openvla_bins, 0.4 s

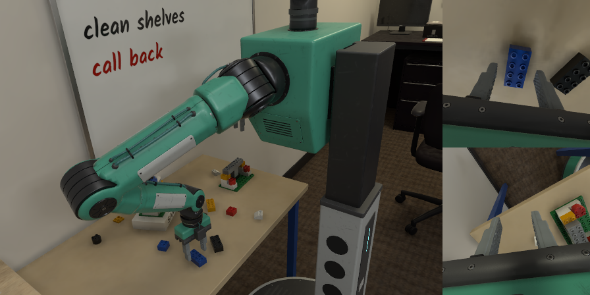R 87 -100 1680, 6 90 42, 55 32 -77, 44. L -83 338 1115, 6 90 44, 73 -34 59, 54. Base. Camera 817, -6 -90 -43

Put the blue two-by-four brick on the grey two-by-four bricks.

128 128 128 128 128 128 101 130 141 134 128 128 128 125 128 128 128
